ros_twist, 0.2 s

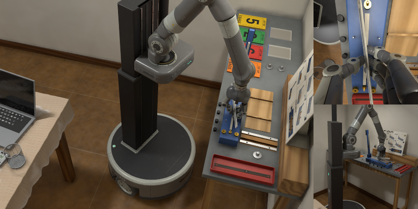R 483 49 86, 1 2 -100, 93 38 2, 0, tips 0 -13 173, 30 6 177, 0 8 177, -30 7 176. Base. Camera 921 -1196 1495, -40 54 -74, 79 61 2

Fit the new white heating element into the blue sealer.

twist: {linear: {x: 0.000, y: 0.003, z: 0.028}, angular: {x: 0.00, y: 0.00, z: 0.00}}
gripper: {position: 0.000}
thumb: {thumb_x: 0.000, thumb_y: 0.015, thumb_z: -0.003}
index: {index_x: 0.000, index_y: -0.010, index_z: -0.006}
middle: {middle_x: 0.000, middle_y: -0.005, middle_z: -0.004}
ring: {ring_x: 0.000, ring_y: -0.005, ring_z: 0.002}
cmd_vel: {linear: {x: 0.000, y: 0.000}, angular: {z: 0.00}}
